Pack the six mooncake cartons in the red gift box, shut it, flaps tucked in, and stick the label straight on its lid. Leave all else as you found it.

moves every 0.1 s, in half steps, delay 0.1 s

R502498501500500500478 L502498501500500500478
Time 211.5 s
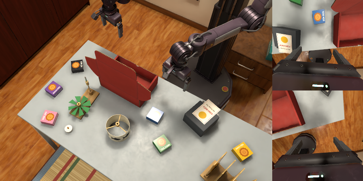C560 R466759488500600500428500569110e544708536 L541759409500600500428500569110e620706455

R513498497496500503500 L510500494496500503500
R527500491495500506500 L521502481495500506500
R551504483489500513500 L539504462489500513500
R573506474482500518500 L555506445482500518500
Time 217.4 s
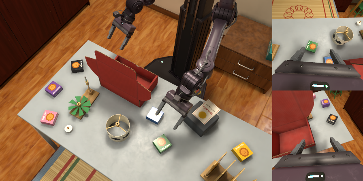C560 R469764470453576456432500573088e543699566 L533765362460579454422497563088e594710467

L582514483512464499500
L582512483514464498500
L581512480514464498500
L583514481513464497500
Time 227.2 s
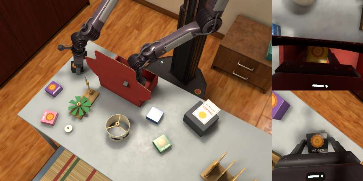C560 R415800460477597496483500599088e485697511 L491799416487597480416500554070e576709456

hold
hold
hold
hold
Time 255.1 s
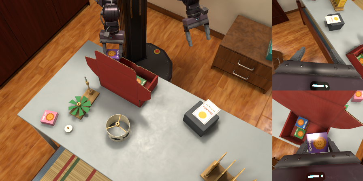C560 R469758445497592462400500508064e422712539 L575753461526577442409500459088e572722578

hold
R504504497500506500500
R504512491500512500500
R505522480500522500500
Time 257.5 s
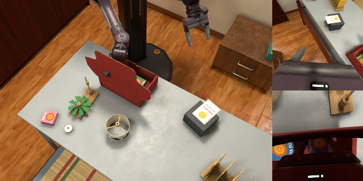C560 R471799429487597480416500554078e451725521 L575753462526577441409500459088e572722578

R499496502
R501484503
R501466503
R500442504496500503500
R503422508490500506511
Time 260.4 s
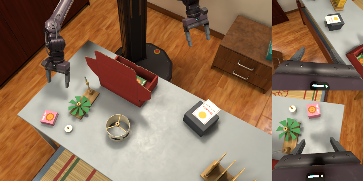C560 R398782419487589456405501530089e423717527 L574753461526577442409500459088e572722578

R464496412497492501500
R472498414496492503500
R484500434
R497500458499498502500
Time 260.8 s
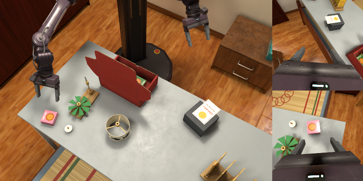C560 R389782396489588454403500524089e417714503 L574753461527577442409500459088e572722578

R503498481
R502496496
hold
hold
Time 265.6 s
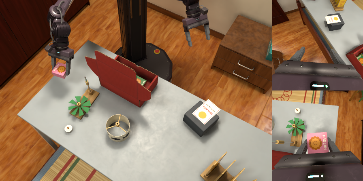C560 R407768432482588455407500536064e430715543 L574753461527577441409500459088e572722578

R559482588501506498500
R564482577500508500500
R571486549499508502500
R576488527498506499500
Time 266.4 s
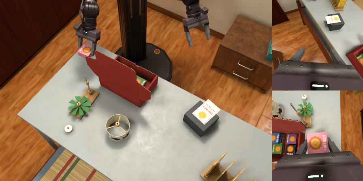C560 R437762454479588457410500544064e422696563 L575753462526577441409500459088e572722578

R567510482501506498500e414530332
R571516471503506499500e439532297
R571522457502508501500e474524299
R569526443499508502500e514522344
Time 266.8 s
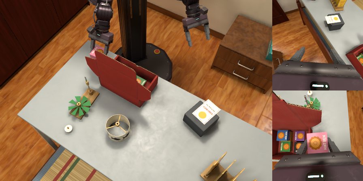C560 R452764451478588458412501548064e402701527 L574753462527577441409500459088e572723578

R574526437500508500500e548536396
R580526439499508497500
R570520450499506497500
R551514465
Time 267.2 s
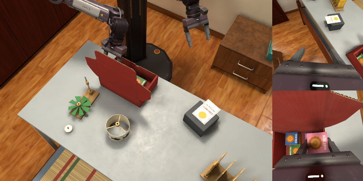C560 R467771437474588459415499553064e410708500 L574753461527577442409500459088e572722578

R530506481499502497500
R512500495
hold
hold
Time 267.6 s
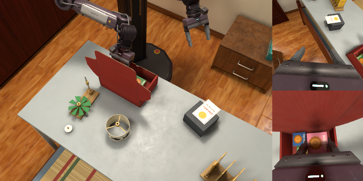C560 R474773432474588460416500555064e417712496 L575753461526577441409500459088e572722578

R499508497
R494520490
R488536483
R488546480
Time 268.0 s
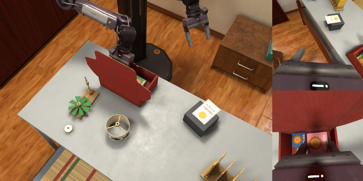C560 R473776431474588460416500555064e419714500 L574753461526577442409500459088e572722578

R489550486
R493548492
R498542499
R501532503
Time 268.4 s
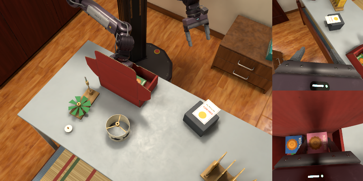C560 R471787427474588460416500555064e427719509 L575753461526577441409500459088e572722578

R501520503
R499510502500500500514
R499504502
hold
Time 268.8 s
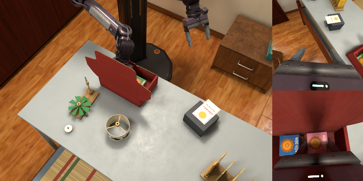C560 R471792427474588460416500555064e430721511 L575753461526577441409500459088e572722578

hold
hold
hold
R501494503
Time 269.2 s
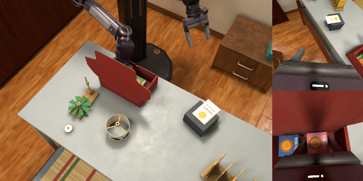C560 R471793427474588460416500555078e430721511 L575753461526577442409500459088e572722578

R501482503 L504498500501504498500
R501466503500500500511 L509498496502508496500
R505442507 L516500490504512497500
R511426514499498502500 L520500488506516496500
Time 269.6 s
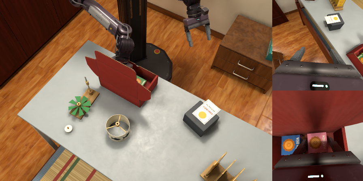C560 R471789427474588460416500555078e428720510 L576753461526577441408502462088e572722578

R519430521499492502500 L522498487505520494500
R525444522501484503500 L525498486505520494500
R530462515503476504500 L524500488505520494500
R534476508503470504500 L524500488505520494500
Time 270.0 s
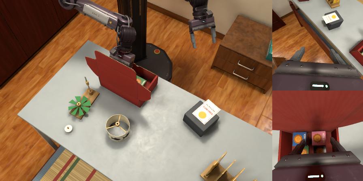C560 R475775431476588458413500549089e419714499 L581753457521579442403507475088e566723578

R537482507501466503500 L525498486505518494500
R538482505500464504500 L525498486505518494500
R538484505500464504500 L524498488505520494500
R536488505501464503500 L523498485507520495500
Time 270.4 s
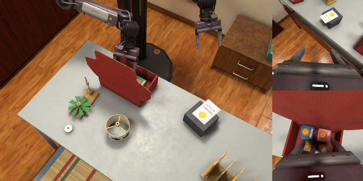C560 R483770432485588454403496526089e418713499 L586753454516580443401513490088e559725573

R538494505503464504500 L523500485507520495500
R539496506500466504500 L524498488505518494500
R541498507500466504500 L524498488505518494500
R540500509501464503500 L525500486505520494500
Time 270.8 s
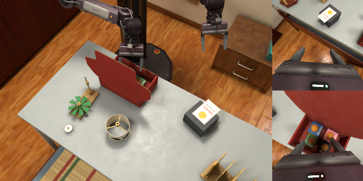C560 R491769433495588452400493498089e419715503 L591753450511583445402517506088e554725563

R539498506501464503500 L525500486505520494500
R538498508501464503500 L524498488505518494500
R538498510501464503500 L524498488507518495500
R539500511502466505500 L524498488507520495500
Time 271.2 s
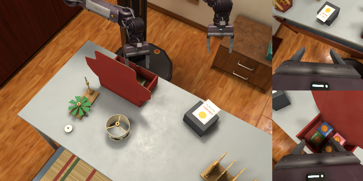C560 R500769434506588453405491471089e423718509 L597753446507585447405521522088e553725553

R539500511502466505500 L525498486506520492500
R538498513501464503500 L525500486506518492500
R538498514501464503500 L526500488505518494500
R538498514501466503500 L524498488505520494500
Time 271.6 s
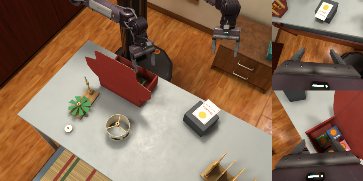C560 R509769436515589457417488446089e428720514 L602753443504587451410525537088e555724544

R537498512501466503500 L524498488505520494500
R535498511501468503500 L524498488505518494500
R527498509501474503500 L518498491504512496500
R519498507501482503500 L511498496504508497500
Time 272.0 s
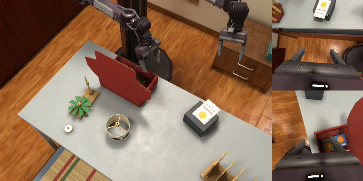C560 R517769438523590463434487426089e435723518 L608753440501589454418527551088e560722536

L504498500
R500498504500498500500
hold
R499500502
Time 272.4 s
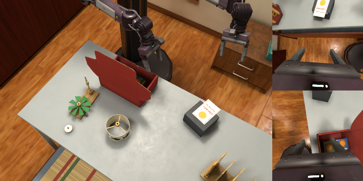C560 R520769439525590465441486421089e438723518 L609754439500590456421527555088e561721534

R500498500 L499496502
R499488502e502490496 L499488502e502488496
R499472502e501474498 L499472502e504472497
R499460502e503462499 L499458502e504460497
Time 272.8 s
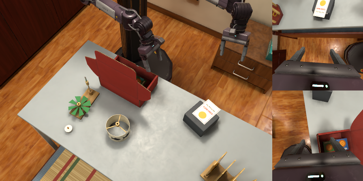C560 R520768439525590465440486421089e438722518 L609752439500590456421527555088e561720534

R498456504e504460500 L499454502e504456497
R498460504e503460499 L499460502e504458500
R499474502e504472497 L499474502e504470500
hold
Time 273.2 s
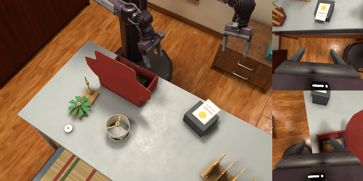C560 R519759439525590465440486421089e438713518 L609743439500590456421527554088e561711534

hold
hold
hold
hold
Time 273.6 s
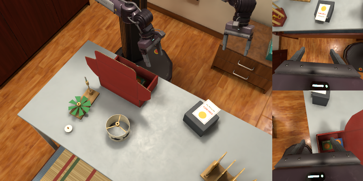C560 R520758439525590465440486421089e438712518 L610742439500590456421527555088e561710534

B500501499
B501503493
B501508484
B502513474
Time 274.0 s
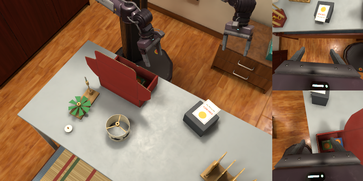C560 R519758439525590465439486422089e438712519 L608742437499590456421527556088e561710534

B503517465
B504520456
B505524448
B506528441
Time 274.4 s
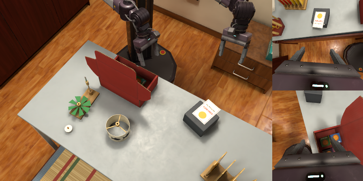C560 R513758440520590462430486430089e442712527 L602742427494590456428527565088e566710529

B506531436
B507533431
B507534426
B508536423
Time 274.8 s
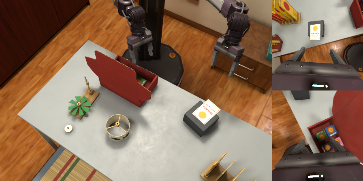C560 R504758442512590459418486445089e451712541 L589742411485590458443527578088e574710519

B508537421
B508537421
B508537421
B508536424
